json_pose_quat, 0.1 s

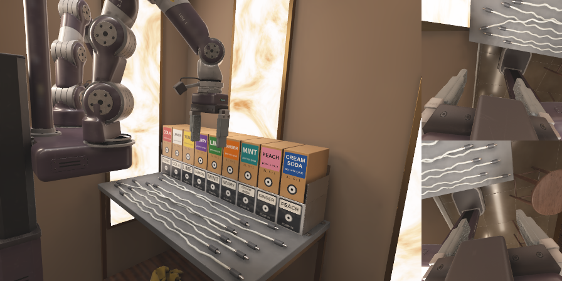R 252 -367 382, 0 0 -100, 0 -100 0, 94. L 252 368 389, 0 0 -100, 0 -100 0, 94. Base. Camera -192 -848 488, 68 72 -16, 73 -68 5
{"right": {"position": [0.252, -0.367, 0.382], "rotation": [0.000, 1.000, 0.000, 0.000], "gripper": 0.094}, "left": {"position": [0.252, 0.368, 0.389], "rotation": [0.000, 1.000, 0.000, 0.000], "gripper": 0.094}, "base": [0.000, 0.000, 0.000]}

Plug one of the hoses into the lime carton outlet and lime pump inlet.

{"right": {"position": [0.253, -0.367, 0.361]}, "left": {"position": [0.253, 0.368, 0.369]}}
